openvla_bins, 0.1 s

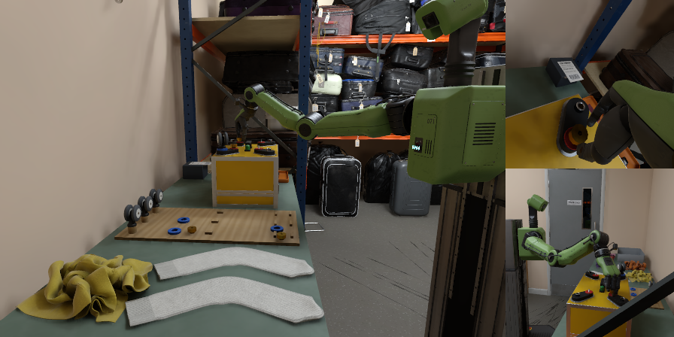R -52 -143 1431, 1 98 19, -45 -17 87, 17, tips 15 24 124, 15 68 125, 6 44 74, -10 40 66. Base. Camera 391, 0 -98 -20

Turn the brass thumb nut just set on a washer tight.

124 128 126 127 127 129 43 128 128 128 128 128 128 128 128 128 128 128 128 128 128 128
